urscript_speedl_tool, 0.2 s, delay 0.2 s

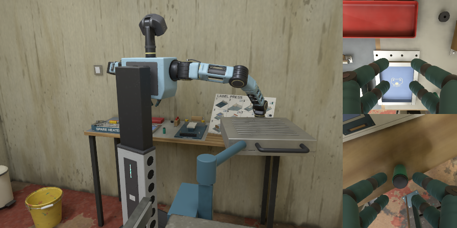R 528 532 1406, 0 100 0, 69 0 -72, 33, tips 19 -25 131, 19 25 131, -19 25 131, -19 -24 131. L -145 396 1885, 0 100 0, 96 0 -27, 29, tips 19 22 131, 19 -23 131, -19 -23 131, -19 22 131. Base. Camera 1426, 0 25 97, 100 2 0

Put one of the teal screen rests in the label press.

speedl(in_tool([0.000, 0.000, 0.000, 0.00, 0.00, 0.00]), a=5) # right
rq_move(252) # right
set_thumb([0.000, 0.012, 0.001]) # right
set_index([0.000, -0.009, 0.001]) # right
set_middle([0.000, -0.010, 0.000]) # right
set_ring([0.000, 0.005, 0.001]) # right
speedl(in_tool([0.000, 0.000, 0.000, 0.00, 0.00, 0.00]), a=5) # left
rq_move(188) # left
set_thumb([0.000, 0.000, 0.000]) # left
set_index([0.000, 0.000, 0.000]) # left
set_middle([0.000, 0.000, 0.000]) # left
set_ring([0.000, 0.000, 0.000]) # left
set_base([0.000, 0.000, 0.00])
